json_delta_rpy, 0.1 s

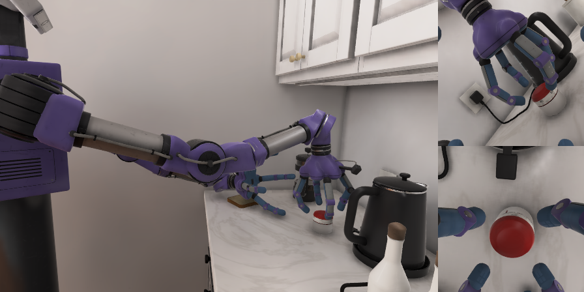R 805 -410 1003, 12 -7 -99, -75 65 -14, 86, tips 0 -53 179, 53 0 179, 0 53 179, -53 1 179. L 763 -246 1046, 25 -95 20, -97 -26 0, 195, tips 0 110 179, 110 0 179, 0 -110 179, -109 0 179. Camera 30 -904 1350, 57 80 -18, 82 -57 3

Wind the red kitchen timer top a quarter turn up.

{"right": {"position": {"x": -0.6, "y": 0.4, "z": 3.5}, "rotation": {"roll": 0.1, "pitch": -0.2, "yaw": -0.1}}, "left": {"position": {"x": -0.5, "y": -0.2, "z": 1.0}, "rotation": {"roll": 0.1, "pitch": -0.2, "yaw": -0.2}}}
